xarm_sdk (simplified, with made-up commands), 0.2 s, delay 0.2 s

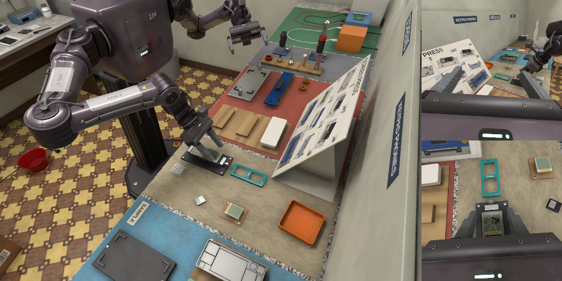R 497 -136 66, 63 7 -77, 11 -99 0, 56. L 427 196 267, 63 -78 -7, -77 -61 -18, 110. Base. Camera 844 -577 712, -43 53 -73, 81 58 -6
right.set_servo_cartesian([496.7, -136.3, 65.8, -179.8, -39.6, 6.4])
right.set_gripper_position(433)
left.set_servo_cartesian([426.8, 195.8, 267.3, -111.1, -78.6, -120.5])
left.set_gripper_position(850)
base.move(0.0, 0.0, 0.0)

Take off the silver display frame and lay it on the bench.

right.set_servo_cartesian([497.4, -135.6, 61.9, -179.9, -39.7, 6.4])
left.set_servo_cartesian([426.7, 195.4, 267.4, -110.7, -78.5, -120.8])
